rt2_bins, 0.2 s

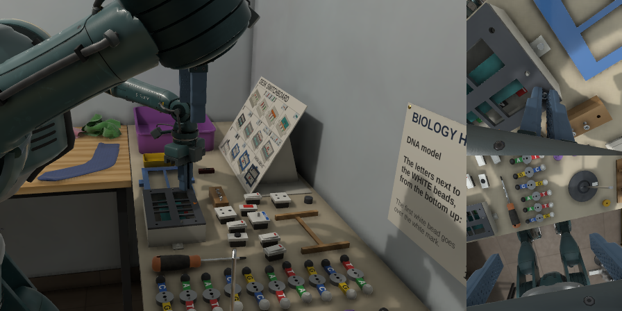R 349 -51 389, 0 0 -100, 0 -100 0, 110. L 398 362 63, 0 -1 -100, 75 66 -1, 8. Base. Camera 244 -726 562, 24 91 -35, 97 -24 4

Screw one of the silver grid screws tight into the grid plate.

0 128 128 128 128 128 128 0 128 128 128 129 128 102 255 128 128 128
